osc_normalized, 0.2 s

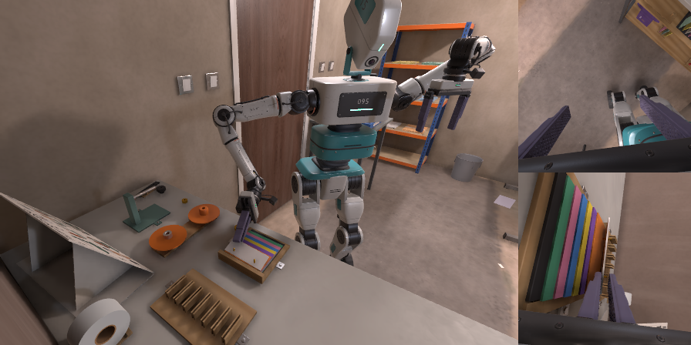R 431 -548 53, 88 -40 -25, 18 -19 96, 13. L 304 216 350, 0 0 -100, 0 -100 0, 128. Base. Camera 1025 -593 623, -87 17 -47, 19 98 0

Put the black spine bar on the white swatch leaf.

[-0.030, 0.026, -0.001, 0.000, 0.000, 0.000, 0.79, 0.000, 0.000, 0.000, 0.000, 0.000, 0.000, -1.00, 0.000, 0.000, 0.000]
